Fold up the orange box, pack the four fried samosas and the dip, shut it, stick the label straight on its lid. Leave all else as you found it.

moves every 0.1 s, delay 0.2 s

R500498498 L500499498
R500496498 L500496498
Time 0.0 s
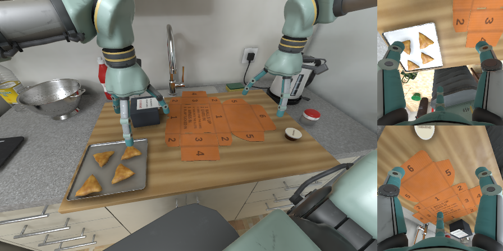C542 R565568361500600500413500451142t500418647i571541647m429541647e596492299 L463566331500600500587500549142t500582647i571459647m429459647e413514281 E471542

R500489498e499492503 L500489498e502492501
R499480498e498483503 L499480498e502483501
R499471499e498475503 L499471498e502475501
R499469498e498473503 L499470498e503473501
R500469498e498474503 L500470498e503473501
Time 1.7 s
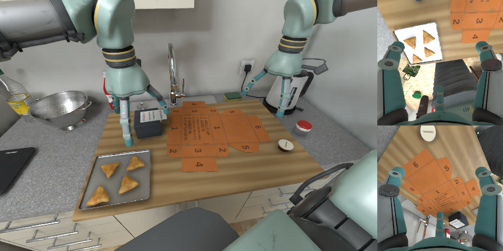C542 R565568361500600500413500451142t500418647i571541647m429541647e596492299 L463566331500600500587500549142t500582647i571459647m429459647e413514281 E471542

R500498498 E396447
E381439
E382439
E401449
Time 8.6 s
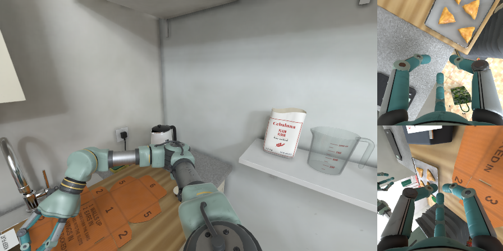C520 R400607310470571436577557528012t500486647i512507646m488507646e488572368 L365596212507591542593479529044t500530647i526485646m474485646e399552129 E428520

R482487456512474513500e452475479
R486488462512476512500e459476478
R489488468511479511500e464476478
R492490473510482508500e471477480
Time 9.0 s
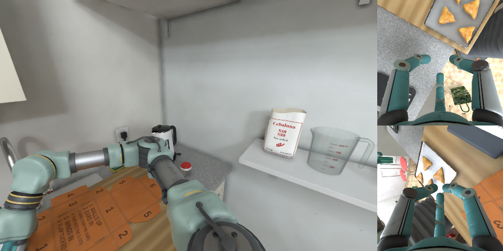C520 R392603293480577439551561561012t500486647i512507646m488507646e469564361 L365596212507591542593479529044t500530647i526485646m474485646e400552129 E428520

R494492479508485507500e476480482
R496493484507489506500
R497495489505492504500
R499496493503495503500
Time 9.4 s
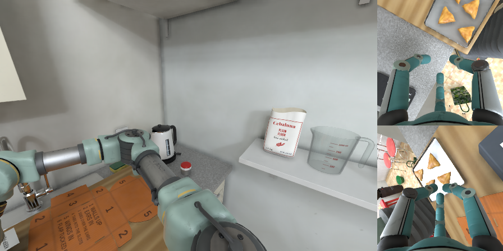C520 R389599284485582445528557577012t500486647i512507646m488507646e458554354 L365595212507591542593479529044t500530647i526485646m474485646e400552129 E428520

hold
hold
R502499500500500500500
hold
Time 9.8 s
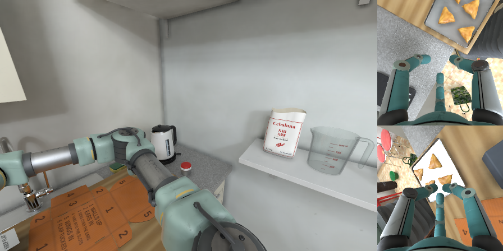C520 R388598281486584447522555581012t500486647i512507646m488507646e455552352 L365596212507591542593479529044t500530647i526485646m474485646e400552129 E428520

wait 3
R501499501
hold
R502499501
R502499501
hold
hold
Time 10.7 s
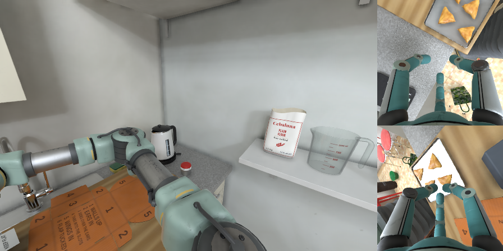C520 R388599282486584447522555581012t500486647i512507646m488507646e455552352 L365596212507591542593479529044t500530647i526485646m474485646e400552129 E428520

hold
B499500495
B498501484
B496503471
B495504460
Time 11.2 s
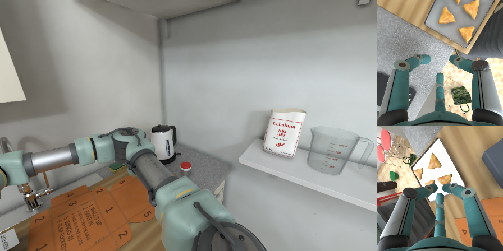C520 R388599282486584447522555581012t500486647i512507646m488507646e455552352 L365596212507591542593479529044t500530647i526485646m474485646e400552129 E428520

B494504450
B492505440
B491506432
B491506427
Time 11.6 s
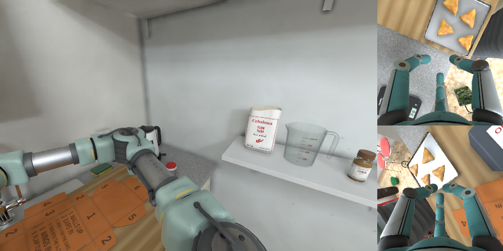C520 R388599282486584447522555581012t500486647i512507646m488507646e455552352 L365596212507591542593479529044t500530647i526485646m474485646e400552129 E428520

B491506424
B490507422
B490507422
B490506425
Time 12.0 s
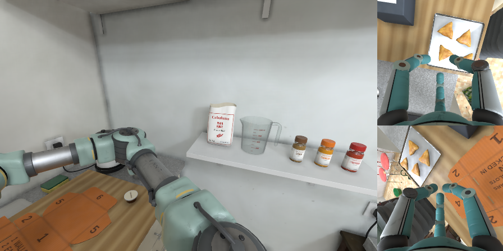C520 R388599282486584447522555581012t500486647i512507646m488507646e455552352 L365596212507591542593479529044t500530647i526485646m474485646e400551129 E428520

B491506430
B492506436
B493505444
B494504454
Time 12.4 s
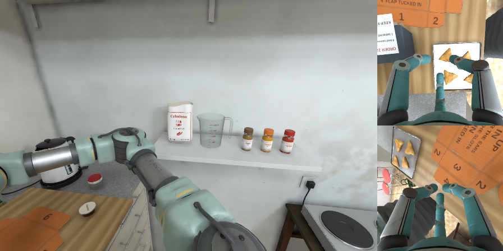C520 R388599282486584447522555581012t500486647i512507646m488507646e455552352 L365596212507591542593479529044t500530647i526485646m474485646e399551129 E428520

B495503465
B497502477
B499500489
hold
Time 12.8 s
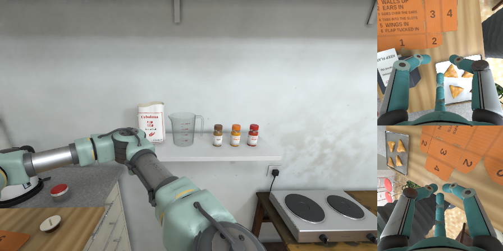C520 R388599282486584447522555581012t500486647i512507646m488507646e455552352 L365596212507591542593479529044t500530647i526485646m474485646e399551129 E428520

hold
hold
hold
hold
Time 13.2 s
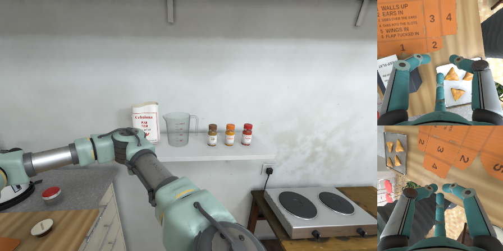C520 R388599282486584447522555581012t500486647i512507646m488507646e455552352 L365596212507591542593479529044t500530647i526485646m474485646e399552129 E428520

E511504
E535513
E567525
E599537
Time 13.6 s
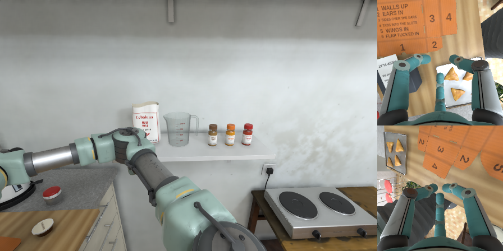C520 R388598283485584447522555581012t500486647i512507646m488507646e456552352 L365596213507591542593479529044t500530647i526485646m474485646e399551130 E429520

E626547
E644554
E652557
E648556
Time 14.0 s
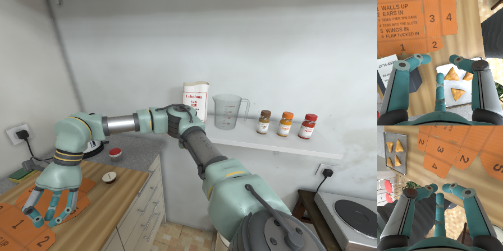C528 R414595318468584456549555568012t500486647i512507646m488507646e502549359 L368593261522591536598479494044t500530647i526485646m474485646e371548171 E449528

E633550
E607540
E574527
hold
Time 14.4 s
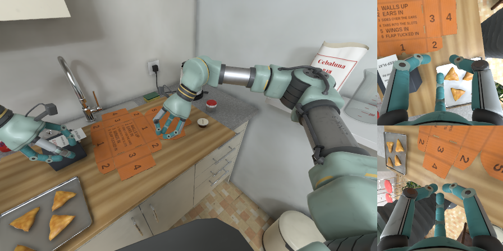C542 R483590351448584483580555526012t500486647i512507646m488507646e579544332 L413587332539591517575479438044t500530647i526485646m474485646e361543258 E485541

hold
hold
hold
hold
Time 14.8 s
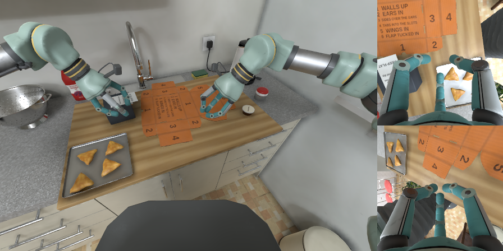C547 R514589351445584497584555505012t500486647i512507646m488507646e602542310 L441586351542591506557479421044t500530647i526485646m474485646e373541292 E500547

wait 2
R490510506 L506513508
R478521513 L512527518
R467533521 L517542527
R463537524 L516548532
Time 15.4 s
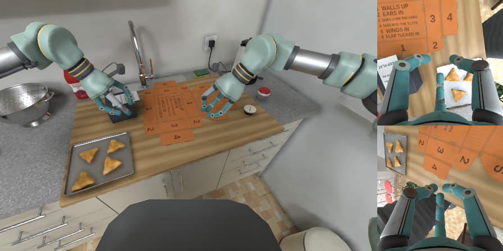C547 R513590353445584497584555504012t500486647i512507646m488507646e602542310 L442588353542591506557479420044t500530647i526485646m474485646e373542294 E500547

R463541523 L512549530
R467541520 L508545525
R476540514 L503536518
R485537508 L500528513
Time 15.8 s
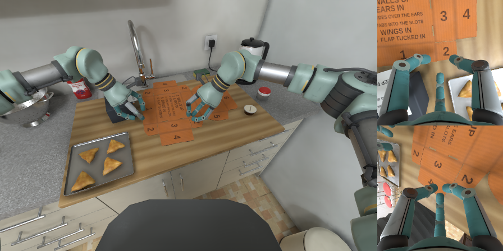C547 R500605361446584496584555504012t500486647i512507646m488507646e589550317 L448606364542591505557478421044t500530647i526485647m474485646e381550301 E500547

R493531503 L500516507
R498523500
R501513499 L501500500
hold
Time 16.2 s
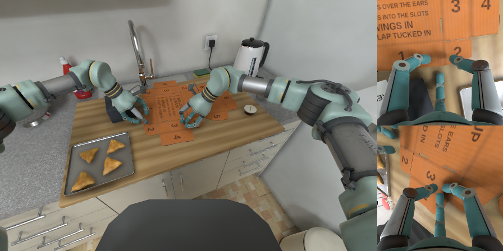C547 R494618365445584497584555504012t500486647i512507646m488507646e580559320 L448615369542591506557479420044t500530647i526485647m474485646e386556305 E500547

Ri501503502m500504502
Ri501505502
Rm499506502
Ri502507503m499507503
Rm499508503
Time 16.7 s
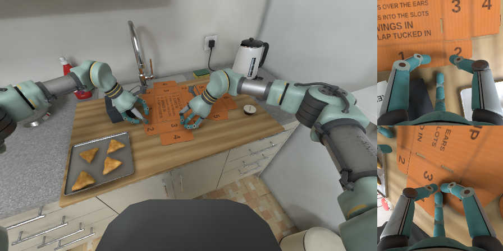C547 R494619366445584497583555505009t500486647i511503645m489503645e580560321 L448616370542591506557479420044t500530647i526485647m474485646e386556306 E500547

Ri502508503m499509503 L501499499
R500505498i502508503m499509503
Ri502509503m498510503
Ri503509503m498510503
Ri503510503m498511503
hold
Rm498511503
Ri504510504m498511503 L502500500
R501506498m497511503 L502503500
Rm497512503 L504505501
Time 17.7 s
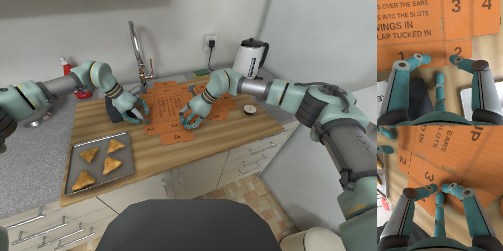C547 R494619366445583497583555505010t500486647i511506646m489505646e579560321 L448616370542591506557479420044t500530647i526485647m474485646e386556306 E500547

Ri504510504 L506503501
Ri505510504 L510501501
L512500502
Rm497511503 L511500502
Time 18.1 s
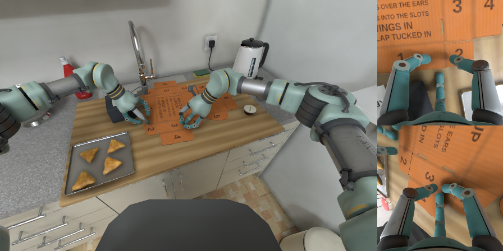C547 R494618366445583498583555505011t500486647i511507646m488506646e580560321 L449617370542591506557479420043t500530647i526485646m474485646e387557307 E500547

Ri506510504 L508500501
L505497500500500499500
L503494500500501496500m501499501
Ri507509504m497511503 L502489500501501493500
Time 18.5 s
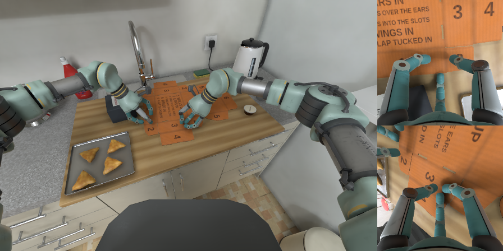C547 R494618366445583498583555505011t500486647i511507646m488507646e579560321 L452617371542591506557479421044t500530647i526485647m473485646e389557309 E500547

L501485500502500490500m503501500
L502481500502500490500m505502499
Rm496512503 L505480500501500492500m506503499
Ri508509504 L509480501m504502499
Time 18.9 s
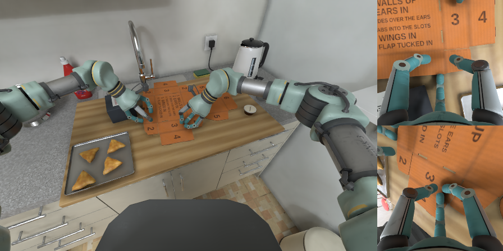C547 R494618366445583498583555505011t500486647i511507646m488507646e580560321 L452613371549587507555475420047t500530647i526485647m470483648e387558307 E500547

L513479502m501501500
L519480504500497501500m499500500
L525482506499493503500
Ri509509504 L530488508499488506500
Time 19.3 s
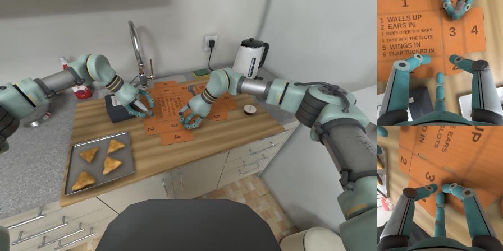C547 R494618366445583498583555505011t500486647i511507646m488507646e580560321 L456606372554584508553473420043t500530647i526485647m475485647e387557307 E500547

L534494509498484508500
L535502510498481508500
L533510510498480507500
Ri509509505m495512504 L528517509498482505500
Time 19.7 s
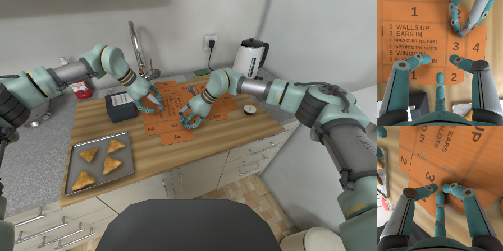C547 R494618366445583498583555505011t500486647i511507646m489507646e579560321 L466602375546588514567476430043t500530647i526485647m474485647e393552312 E500547

L522518507499484503500
L515515505500487501500
Ri510509505m494512504 L508509502500491500500
L504505501
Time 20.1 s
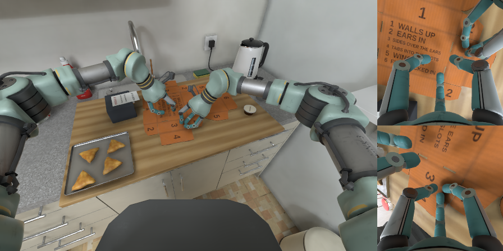C547 R493618366445583498583555505011t500486647i511507646m489507646e579560321 L475608379537591521582479447043t500530647i526485647m474485647e402552317 E500547

hold
hold
hold
Ri511509505m493512504 L498489498500503501500
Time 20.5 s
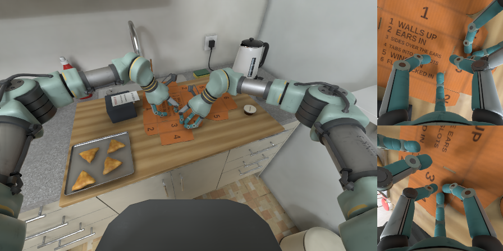C547 R494618366445583498583555505011t500486647i511507646m489507646e579560321 L477610379536591523585479452043t500530647i526485647m474485647e404554318 E500547

L493473498498507504500
L485457498497512507500
L476450499496516509500
L468462501496517510500
Rm492513504 L461485504496516509500
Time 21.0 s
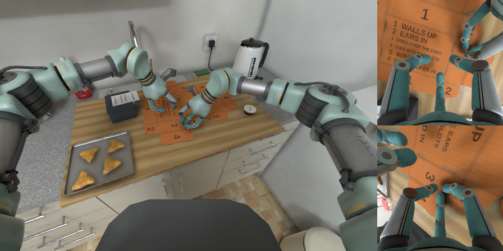C547 R494618366445583498583555505011t500486647i511507646m489507646e579560321 L474603379533592519582481446044t500530647i526485647m474485647e405548318 E500547

R507501500496508498500i511509505 L461507505496514508500
R516489502491521497500i511509505 L465516506497511506500
R528480505486533495500 L476513504498508505500
R539476506484539495500m495508502 L489507501
